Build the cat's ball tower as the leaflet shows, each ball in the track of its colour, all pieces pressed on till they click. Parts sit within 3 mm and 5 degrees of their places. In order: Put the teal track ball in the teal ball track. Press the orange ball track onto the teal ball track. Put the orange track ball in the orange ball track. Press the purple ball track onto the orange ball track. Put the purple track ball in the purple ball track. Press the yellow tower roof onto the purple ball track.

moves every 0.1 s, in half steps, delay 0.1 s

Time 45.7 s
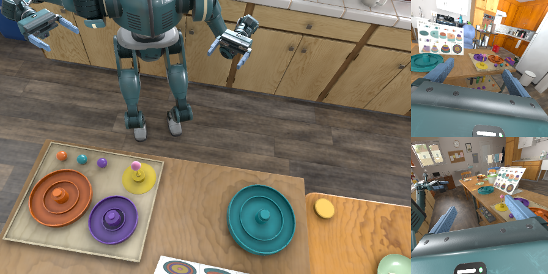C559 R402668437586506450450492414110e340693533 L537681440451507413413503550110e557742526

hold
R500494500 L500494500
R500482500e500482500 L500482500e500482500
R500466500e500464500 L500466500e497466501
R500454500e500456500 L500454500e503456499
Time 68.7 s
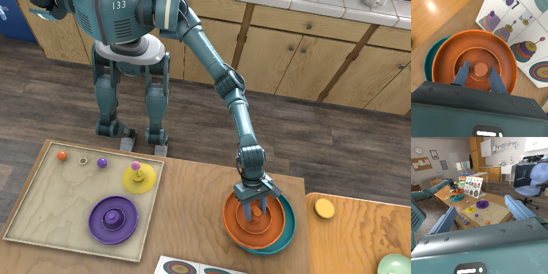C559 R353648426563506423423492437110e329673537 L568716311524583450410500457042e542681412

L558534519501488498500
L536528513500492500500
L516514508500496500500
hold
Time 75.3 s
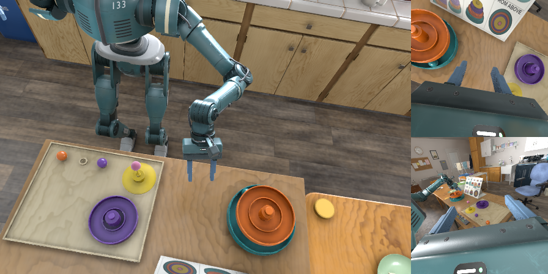C559 R353648426563506423423492437110e329673537 L518700333504584445400501494055e550684423

L395502530500522500500
L396504528502522501500
L396506528502522501500
L396510528502522501500
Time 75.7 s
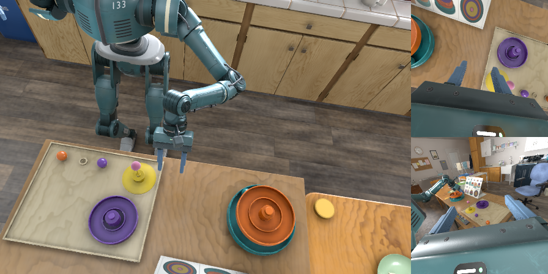C559 R353648426563506423423492437110e329673537 L494700340495584446401501510055e545688419

L396512528502522501500
L396514528500522500500
L397516526499522502500
L397518526501522503500
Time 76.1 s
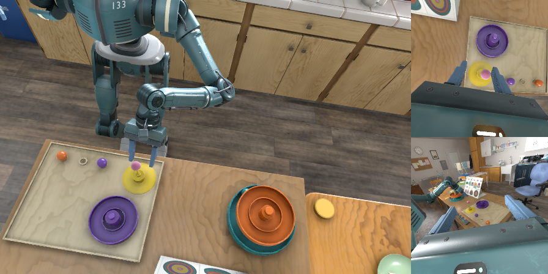C559 R353648426563507423423492437110e329673537 L471703346487584448404501527055e535692412

L397520526502520501500e440524478
L398522527500520500500
L398524527500522500500
L399526525502522501500
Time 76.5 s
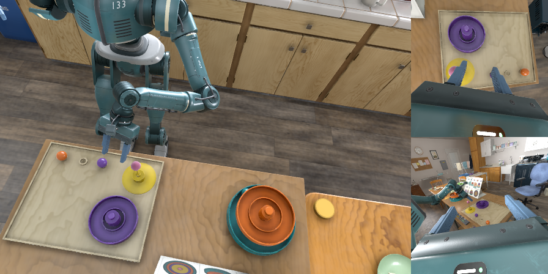C559 R353648426563507423423492437110e330673537 L448708352478584451409501542055e522696407

L399530525502522501500
L401532526500520500500
L401534526500520500500
L401536526502522501500
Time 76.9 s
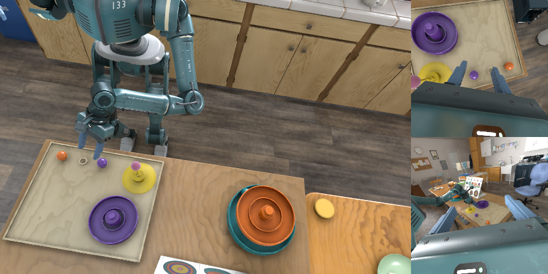C559 R353648426563507422423492437110e330673537 L426715357471585456417501556055e508699404

L402540524501522503500
L406544524499520502500
L414546521500518500500
L425546517500518500500e447514510
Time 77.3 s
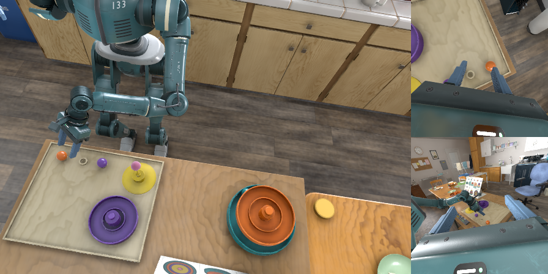C559 R353648426563507422423492437110e330673537 L404725363464585461427500569055e494701404

L445542514500514500500
L467534509501508503500
L486518502
L496506500500502500500
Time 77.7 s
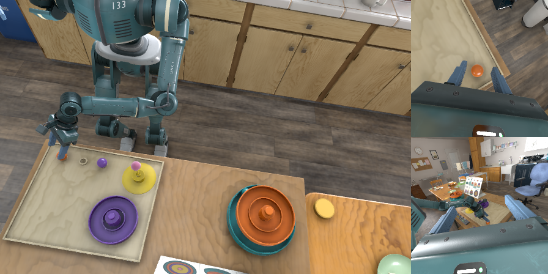C559 R353648426563506423423492437110e329673537 L394733365460585465434500575055e485704406

hold
hold
L504516500
L506534501
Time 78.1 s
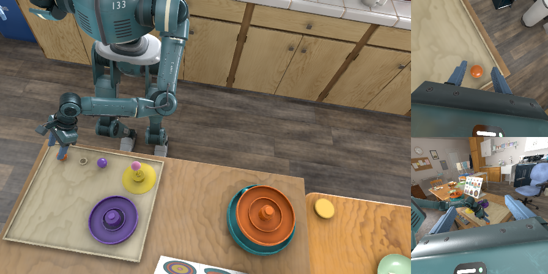C559 R353648426563506423423492437110e329673537 L394733365460585465434500575055e485704406

L504542502
L500544500
L500536500
L500524500
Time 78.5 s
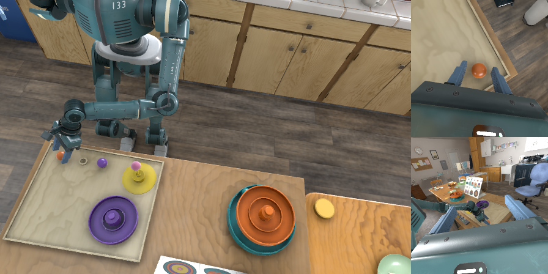C559 R353648426563506423423492437110e329673537 L394743365461585465434500575055e486707408

L500512500
L500504500
hold
hold
L500500500500500500460
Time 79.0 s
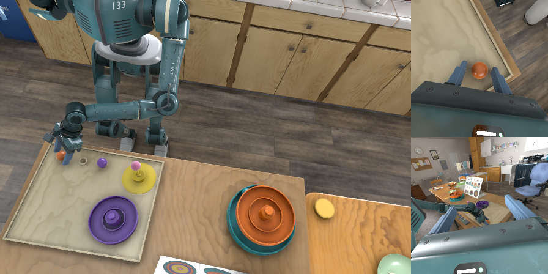C559 R353648426563506423423492437110e329673537 L394745365461585465434500575055e486708409

L500500500500500500460
L500500500500500500460
L500500500500500500460
L500500500500500500464
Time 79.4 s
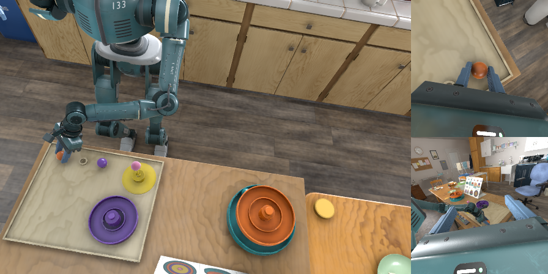C559 R353648426563506423423492437110e329673537 L394745365460585465434500575035e486708409

hold
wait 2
L503482499500498500500
L508462497500496500500
L528446493500492500500
